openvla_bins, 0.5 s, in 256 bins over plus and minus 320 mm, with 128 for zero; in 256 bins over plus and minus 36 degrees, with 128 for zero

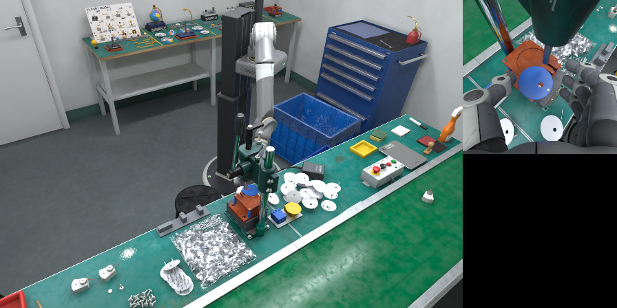R 80 132 1489, -26 95 -17, -95 -22 21, 84, tips 0 -55 176, 30 52 178, 0 52 178, -30 52 178. Base. Camera 1937, 3 -79 -62

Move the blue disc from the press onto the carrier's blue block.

130 129 127 132 124 124 141 128 128 128 128 128 128 128 128 128 128 128 128 128 128 128
